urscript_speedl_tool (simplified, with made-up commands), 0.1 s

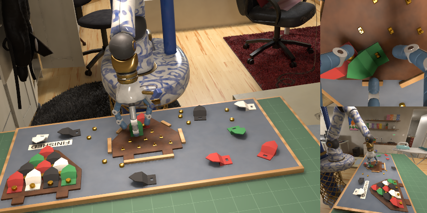R -126 663 1079, 4 100 -7, -81 0 -58, 62, tips 0 -39 147, 33 19 146, -34 20 147. Base. Camera 707, -4 49 87, 100 8 0

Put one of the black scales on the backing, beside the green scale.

speedl(in_tool([0.018, -0.049, -0.057, 0.04, 0.00, -0.53]), a=5)
rq_move(144)
set_thumb([0.000, 0.000, 0.000])
set_index([0.000, 0.000, 0.000])
set_middle([0.000, 0.000, 0.000])
set_base([0.000, 0.000, 0.00])
